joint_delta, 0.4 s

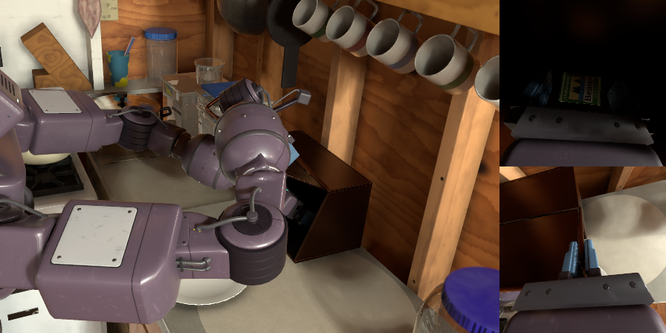R joints 91 49 -56 102 57 -91 -111, 691 -93 301, 66 -1 -76, -2 -100 0, 10. L joints 83 30 -83 60 31 -44 -103, 866 81 31, 82 -2 -58, -2 -100 0, 94. Torso joints 232. Camera 139 -961 778, 42 79 -44, 89 -44 6

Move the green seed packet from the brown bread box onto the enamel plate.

R502500500499500498499499 L500495500487502508496500
